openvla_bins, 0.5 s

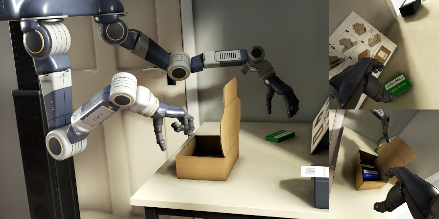R 31 83 1260, 28 89 36, 76 -43 48, 76, tips 15 1 124, 24 93 125, 6 92 125, -10 40 67, -22 39 60. L 431 11 1660, 7 97 21, -66 -11 74, 77, tips 15 -1 124, 21 -92 125, 4 -92 125, -13 -93 121, -27 -92 108. Base. Camera 498, -7 -97 -21

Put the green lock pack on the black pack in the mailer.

128 128 128 128 128 128 203 128 128 128 128 128 128 128 128 128 128 128 128 128 128 128 130 167 138 128 126 128 203 128 128 128 128 128 128 128 128 128 128 128 128 128 128 128 128 128 128
